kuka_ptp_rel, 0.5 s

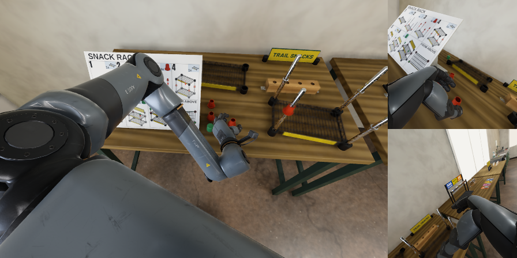R joints -9 41 47 132 -115 76 -114, 466 -345 410, 59 61 -53, 72 -70 0, 96, tips 17 -13 122, 29 106 123, 6 107 125, -18 107 121. L joints 65 32 -115 106 10 -105 -147, 525 82 68, 83 -16 -53, -21 -98 -2, 46, tips 17 -15 124, 26 -78 125, 6 -78 125, -13 -40 67. Torso joints 753. Base. Camera 111 32 643, 47 25 -85, 47 -88 0

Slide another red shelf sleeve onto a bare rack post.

R: PTP_REL {A1 -0.01, A2 -0.02, A3 0.03, A4 -0.07, A5 0.05, A6 -0.02, A7 -0.08}
L: PTP_REL {A1 -3.70, A2 -3.70, A3 3.32, A4 -4.64, A5 4.37, A6 -4.75, A7 3.19}
L: GRIP(46.5)
